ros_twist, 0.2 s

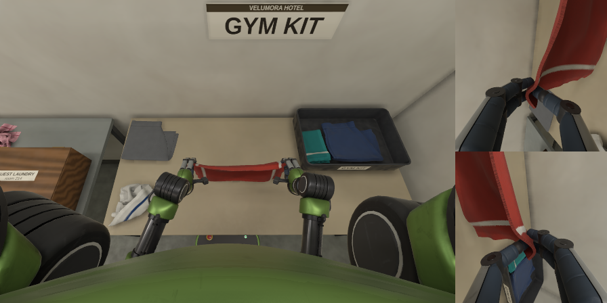R 391 -235 312, 84 7 -55, 55 0 84, 0, tips 0 -7 145, 12 2 147, -12 3 147. L 390 144 310, 84 -6 -54, -54 -1 -84, 0, tips 0 6 145, 12 -4 146, -12 -4 147. Base. Head 0 64. Camera 92 0 1028, 44 0 -90, 0 -100 0

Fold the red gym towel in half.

right_twist: {linear: {x: 0.000, y: 0.000, z: 0.000}, angular: {x: 0.00, y: 0.00, z: 0.00}}
right_gripper: {position: 0.000}
right_thumb: {thumb_x: 0.000, thumb_y: 0.000, thumb_z: 0.000}
right_index: {index_x: 0.000, index_y: 0.000, index_z: 0.000}
right_middle: {middle_x: 0.000, middle_y: 0.000, middle_z: 0.000}
left_twist: {linear: {x: 0.000, y: 0.000, z: 0.000}, angular: {x: 0.00, y: 0.00, z: 0.00}}
left_gripper: {position: 0.000}
left_thumb: {thumb_x: 0.000, thumb_y: 0.000, thumb_z: 0.000}
left_index: {index_x: 0.000, index_y: 0.000, index_z: 0.000}
left_middle: {middle_x: 0.000, middle_y: 0.000, middle_z: 0.000}
cmd_vel: {linear: {x: 0.000, y: 0.000}, angular: {z: 0.00}}
head: {pan: 0.00, tilt: 0.00}
